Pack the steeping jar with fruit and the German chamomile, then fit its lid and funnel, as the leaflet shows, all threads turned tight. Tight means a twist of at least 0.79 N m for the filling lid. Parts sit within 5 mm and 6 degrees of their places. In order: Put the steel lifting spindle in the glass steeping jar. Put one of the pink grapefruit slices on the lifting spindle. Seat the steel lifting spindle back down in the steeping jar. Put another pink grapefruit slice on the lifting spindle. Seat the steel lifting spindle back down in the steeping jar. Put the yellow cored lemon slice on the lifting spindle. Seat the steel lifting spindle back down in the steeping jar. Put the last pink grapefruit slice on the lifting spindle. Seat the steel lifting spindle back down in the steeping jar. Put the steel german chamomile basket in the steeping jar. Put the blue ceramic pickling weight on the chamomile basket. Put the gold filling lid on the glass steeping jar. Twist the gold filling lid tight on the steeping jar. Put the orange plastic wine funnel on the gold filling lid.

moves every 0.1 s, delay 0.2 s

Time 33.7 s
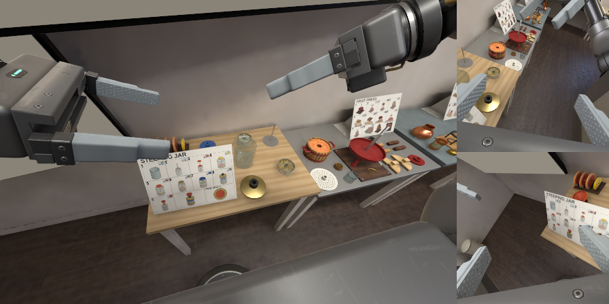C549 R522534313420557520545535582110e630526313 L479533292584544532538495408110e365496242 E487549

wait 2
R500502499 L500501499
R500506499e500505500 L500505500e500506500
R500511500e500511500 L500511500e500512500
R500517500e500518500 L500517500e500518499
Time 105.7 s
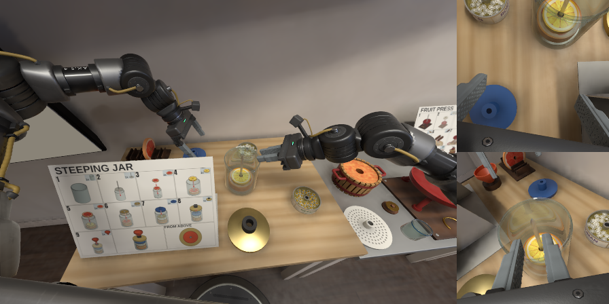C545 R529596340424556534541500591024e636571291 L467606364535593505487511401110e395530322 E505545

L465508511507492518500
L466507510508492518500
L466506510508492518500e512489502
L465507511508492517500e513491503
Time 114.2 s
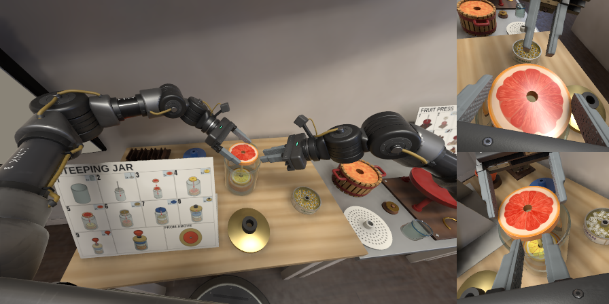C545 R529597340424556534541500591024e636571291 L516598346579551465459500409097e408553330 E505545

hold
L500504500
L498511500499500499500
R495502502 L498517500
R487505506 L498520500
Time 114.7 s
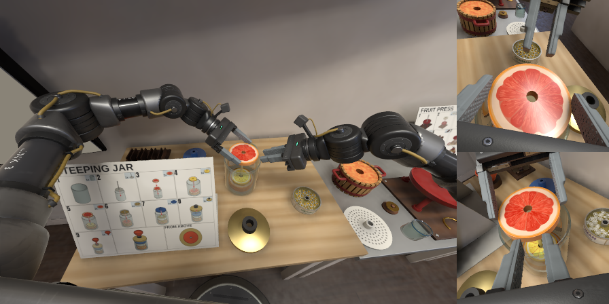C545 R529597340424556534541500591024e636571291 L515601346579550465459500409097e408554331 E505545

R477508511 L500518501
R469510515 L500515500
R468511515 L500510500
R472510512
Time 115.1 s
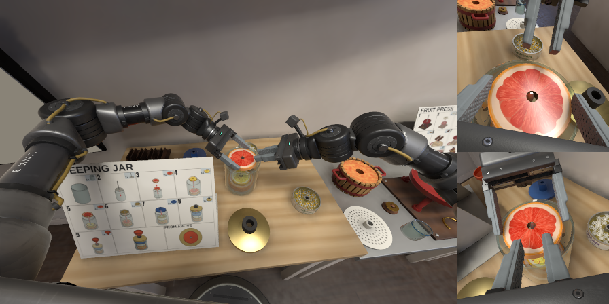C545 R520600345424556534541501591024e630574297 L515608346579550464459499409097e409558330 E505545

R482506507
R492502503
hold
hold
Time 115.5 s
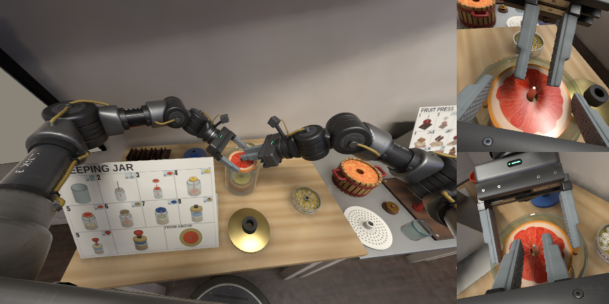C545 R514602347424556534541501591024e623577302 L515608346579550465459500409097e409559330 E505545

hold
R498503500
R497507501
R496509501
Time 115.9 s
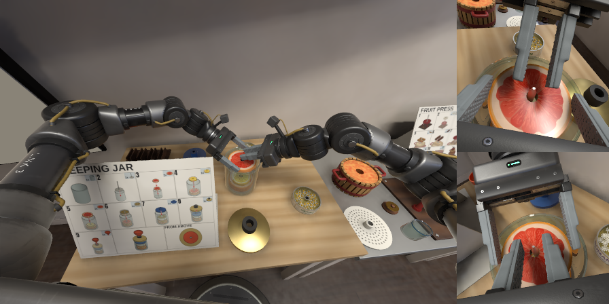C545 R514602348424556534541500591024e622577302 L515608346579550465459500409097e409559330 E505545

R497507501
R498504500
hold
hold
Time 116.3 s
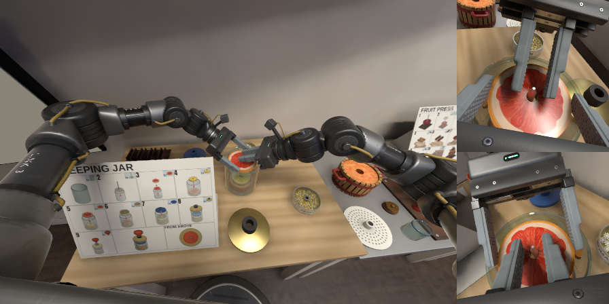C545 R512605348424556534541500591024e621579302 L515608346579550465459500409097e409559330 E505545

R500500500500500500476
hold
hold
hold
R500498499
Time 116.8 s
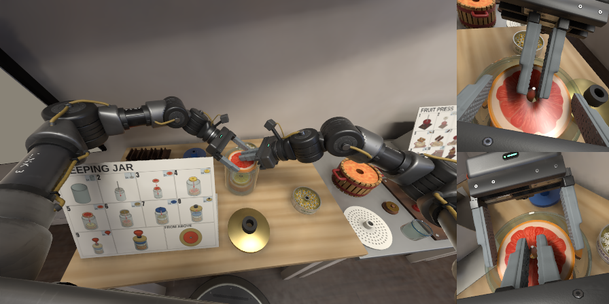C545 R512605348424556534541500591008e621579302 L515608346579550465459500409097e409559330 E505545

R500489499
R500477500
R500462500500500500500 L500497499
R500453500 L500494499
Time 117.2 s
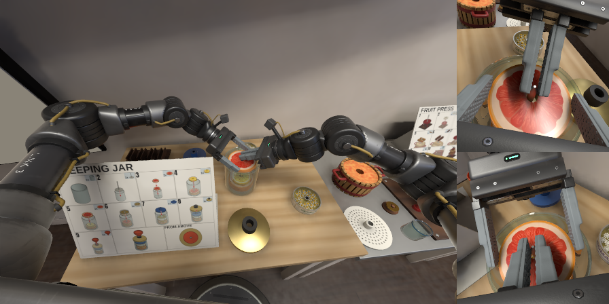C545 R512602348424556534541501591008e621576303 L515608346579550464459499409097e409559330 E505545

R500454499 L500492500
R499461499 L499492500
R499472499
R500481500 L500497499
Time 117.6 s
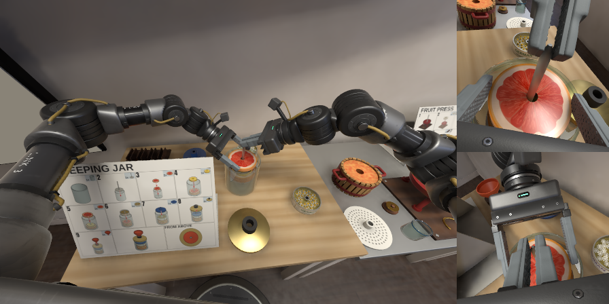C545 R512586348425556534541501591008e620565306 L515606347579550465459499409097e409558330 E505545

R501490500
hold
R500498499
hold
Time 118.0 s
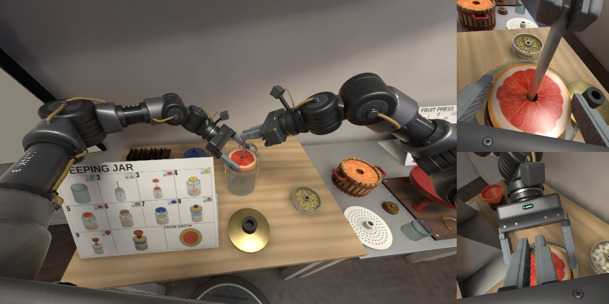C545 R512581348425556534541501591008e620561307 L515605346579550465459499409097e408558330 E505545

hold
L500500500500500500513
hold
hold
hold
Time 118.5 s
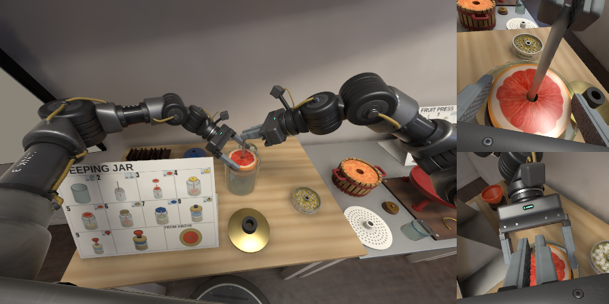C545 R512581348425556534541501591008e620561307 L515605346579550465459499409106e409558330 E505545

R500503500 L497497500
R500512500 L492493503
R500523500 L487488505
R500533499 L485487506
